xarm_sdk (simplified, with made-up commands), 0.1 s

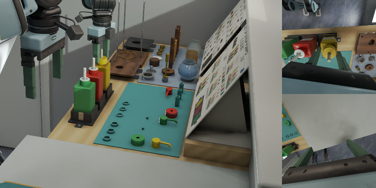R 443 -263 309, 0 0 -100, 0 -100 0, 110. L 342 331 148, 1 0 -100, 18 98 0, 51. Base. Camera 887 -1062 717, -24 87 -43, 95 30 6
right.set_servo_cartesian([443.2, -263.3, 308.6, 179.7, 0.0, 0.0])
right.set_gripper_position(850)
left.set_servo_cartesian([341.9, 330.8, 148.2, -179.9, 0.4, 169.8])
left.set_gripper_position(391)
base.move(0.0, 0.0, 0.0)

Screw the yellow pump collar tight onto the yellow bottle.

right.set_servo_cartesian([443.2, -263.4, 308.5, 179.7, 0.0, 0.0])
left.set_servo_cartesian([341.9, 330.8, 148.1, -179.6, 0.1, 198.8])
base.move(-0.1, 0.1, 0.0)
